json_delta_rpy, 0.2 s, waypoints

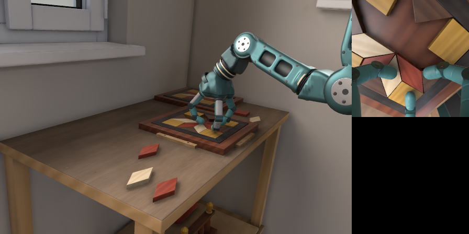R 389 97 23, 1 0 -100, -82 -57 -1, 47, tips 0 -32 136, 27 16 136, -27 16 136. Base. Camera -275 598 308, 83 -47 -30, -47 -88 8

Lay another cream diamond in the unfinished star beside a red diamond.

{"arm": {"position": {"x": -3.9, "y": 5.9, "z": 10.9}, "rotation": {"roll": 0.0, "pitch": 0.0, "yaw": 2.5}, "thumb": {"thumb_x": 0.0, "thumb_y": -0.2, "thumb_z": 0.0}, "index": {"index_x": -0.1, "index_y": -0.2, "index_z": -0.1}, "middle": {"middle_x": 0.6, "middle_y": -0.8, "middle_z": 0.0}}}
